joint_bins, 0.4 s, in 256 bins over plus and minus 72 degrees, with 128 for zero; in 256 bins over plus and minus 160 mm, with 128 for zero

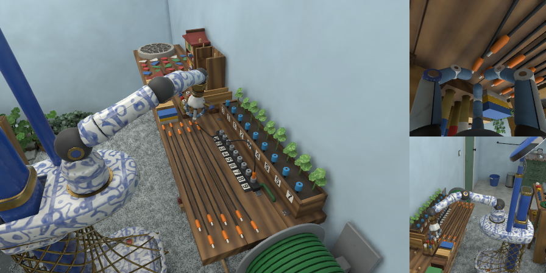R joints -10 69 49 55 143 -72 38, 558 345 31, -14 13 -98, -98 -18 12, 25, tips 0 -21 133, 18 10 133, -17 10 133. Torso joints 518. Base. Camera 278 -726 750, 24 76 -61, 95 -32 -3

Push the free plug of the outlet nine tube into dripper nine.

129 139 136 117 127 121 123 45 128 128 128 128 128 128 128 128 128 128 128 128 128
